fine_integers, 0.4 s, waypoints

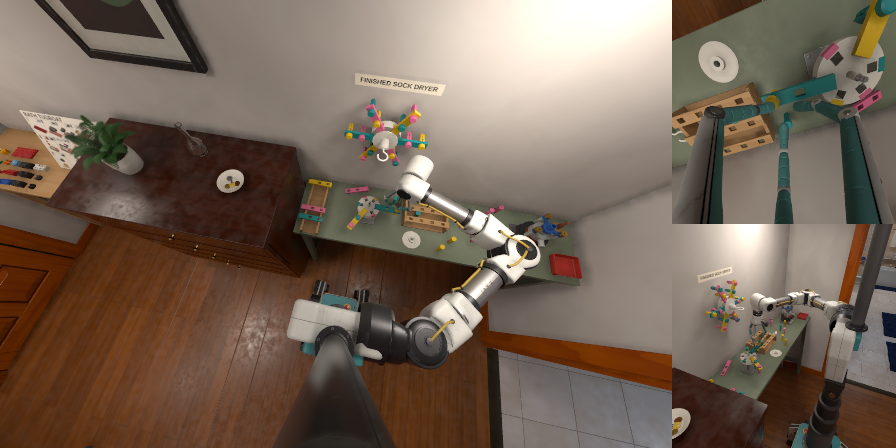R 555 -165 946, 8 1 -100, 74 67 6, 31, tips 0 -22 199, 19 11 200, -19 11 199. Base. Camera 63 4 1853, 35 8 -93, 21 -98 0
55496,-16458,94598,12444,28085,577,3101,0,-2174,19919,1908,1099,19959,-1910,1082,19948,0,0,0

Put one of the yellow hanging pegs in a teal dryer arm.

55480,-16346,93236,12433,28075,599,3108,0,-2182,19916,1946,1141,19894,-1938,1081,19944,1,-8,3
